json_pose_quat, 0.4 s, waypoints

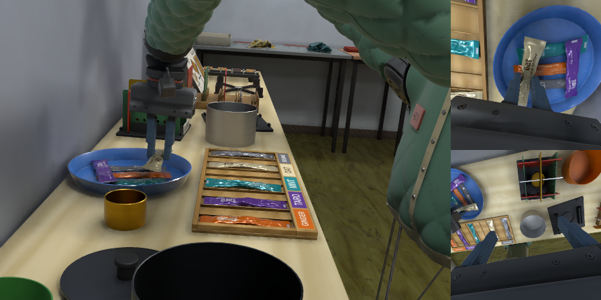R 613 -293 310, 0 0 -100, 0 -100 0, 110. L 644 -2 53, 5 2 -100, 99 -13 5, 19. Camera 579 915 328, -6 -96 -28, -100 4 6
{"right": {"position": [0.613, -0.293, 0.310], "rotation": [0.000, -1.000, 0.000, 0.001], "gripper": 0.110}, "left": {"position": [0.644, -0.002, 0.053], "rotation": [0.010, 0.750, 0.661, 0.024], "gripper": 0.019}}

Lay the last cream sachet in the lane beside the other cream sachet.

{"left": {"position": [0.643, -0.002, 0.074], "rotation": [-0.001, 0.750, 0.661, 0.003]}}
